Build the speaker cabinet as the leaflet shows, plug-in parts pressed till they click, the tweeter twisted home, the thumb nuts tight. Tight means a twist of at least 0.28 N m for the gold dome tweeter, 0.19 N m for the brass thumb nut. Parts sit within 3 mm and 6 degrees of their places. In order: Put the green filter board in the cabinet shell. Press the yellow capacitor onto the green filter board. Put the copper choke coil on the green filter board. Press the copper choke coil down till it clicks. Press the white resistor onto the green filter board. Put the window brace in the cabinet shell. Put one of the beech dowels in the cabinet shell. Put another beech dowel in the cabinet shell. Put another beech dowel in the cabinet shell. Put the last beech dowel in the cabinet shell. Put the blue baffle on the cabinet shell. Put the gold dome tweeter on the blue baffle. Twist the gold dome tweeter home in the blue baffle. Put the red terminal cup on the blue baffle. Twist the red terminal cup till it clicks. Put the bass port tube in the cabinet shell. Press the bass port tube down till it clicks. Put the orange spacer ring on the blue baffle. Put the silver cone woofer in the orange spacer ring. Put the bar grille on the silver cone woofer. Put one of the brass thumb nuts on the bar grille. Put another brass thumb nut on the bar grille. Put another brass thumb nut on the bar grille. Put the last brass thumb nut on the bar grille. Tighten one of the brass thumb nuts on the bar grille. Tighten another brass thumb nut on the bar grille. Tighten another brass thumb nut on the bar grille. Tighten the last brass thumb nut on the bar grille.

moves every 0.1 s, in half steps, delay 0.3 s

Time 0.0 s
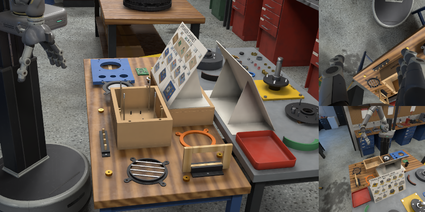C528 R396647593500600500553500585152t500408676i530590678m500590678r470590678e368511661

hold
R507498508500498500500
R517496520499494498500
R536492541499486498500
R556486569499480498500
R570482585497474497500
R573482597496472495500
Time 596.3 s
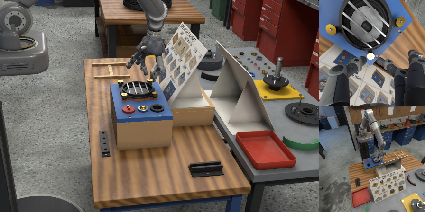C528 R499670651494600506427492567028t500473675i530608670m500525678r470611668e442529619

R499498498t500496500m500504500
R492490488t500488500i500502498m500512500
R482480470499500498500t500480500m500520500
R468464443497502497500t500474500i500501499m500525500
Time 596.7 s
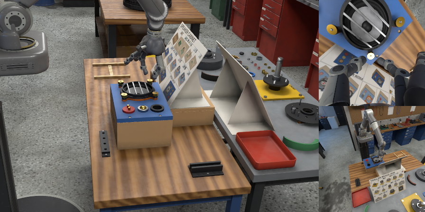C528 R499670651494600506427492567030t500472676i530622659m500526678r470624658e442529618

R455450420497502497500t500471500m500528500
R444442406496500495500t500476500m500522500
R443442402494500495500
R449450413495500497500
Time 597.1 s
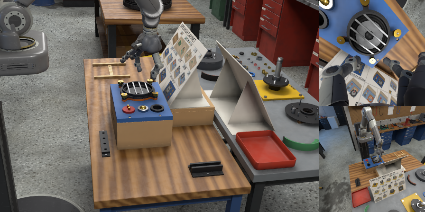C528 R494664642496600504427494568072t500452676i530624657m500547679r470624657e437524615

R458460429495500497500
R473474452
R486484475496500501500r500500499
R495492489
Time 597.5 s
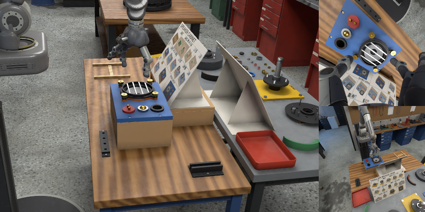C528 R482653622500600502427499568108t500433676i530624657m500565679r470624657e421511604

R498498494r500501499
R499500496
hold
hold
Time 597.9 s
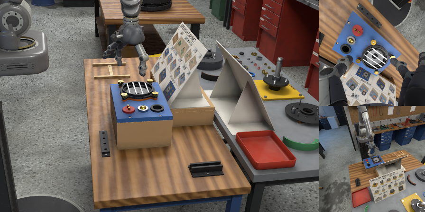C528 R480649617500600500427500568109t500433676i530624657m500565678r470623658e414507601

R498500501
hold
hold
hold
hold
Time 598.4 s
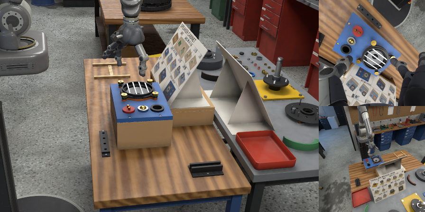C528 R479649616500600500427500568109t500433676i530624657m500565678r470625656e414507601

hold
hold
hold
hold
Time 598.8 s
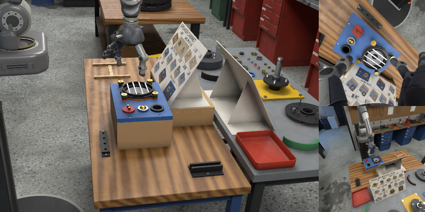C528 R479649616500600500427500568109t500432676i530624657m500565678r470625657e414507601

hold
hold
hold
hold
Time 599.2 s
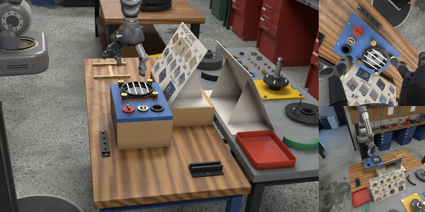C528 R479649616500600500427500568109t500432676i530624657m500565678r470625657e414507601

done
